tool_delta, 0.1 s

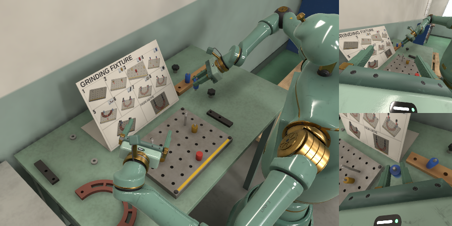R 144 839 1071, -76 65 -2, -4 -1 100, 25. L -37 677 626, 21 7 98, 96 16 -22, 110. Base. Camera 960, 2 70 72, 100 -3 0

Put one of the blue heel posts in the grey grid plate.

R515453520514500488475 L500500500 B500500500
